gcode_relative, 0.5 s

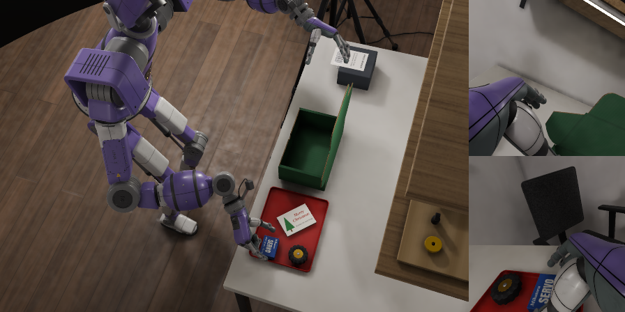R 544 -351 44, 74 5 -67, 6 -100 0, 52, tips 15 1 124, 16 93 126, 6 43 74, -10 40 66. L 561 208 235, 29 -81 -50, -94 -34 0, 96, tips 15 12 123, 21 -106 124, 4 -106 125, -13 -107 122. Base. Camera 786 -908 1654, -24 44 -87, 94 34 -9

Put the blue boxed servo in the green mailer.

T1 G91 G1 X-1.0 Y0.0 Z-16.2 A0.0 B0.0 C0.0 S51.3
T1 M100 (thumb) 0.0 2.6 -0.4
T1 M100 (index) 0.0 -1.1 -0.5
